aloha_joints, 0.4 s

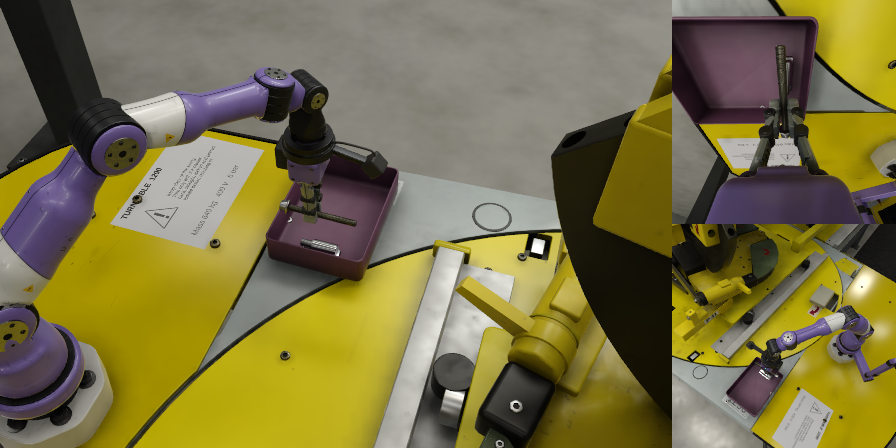R joints -12 43 67 1 71 53, 408 84 94, -1 -1 -100, -67 -74 1, 8. Camera 149 -560 850, 28 60 -75, 90 -44 -2
[-0.208, 0.755, 1.165, 0.018, 1.234, 0.925, 0.09]

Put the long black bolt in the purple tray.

[-0.264, 1.072, 0.642, 0.019, 1.429, 0.978, 0.00]
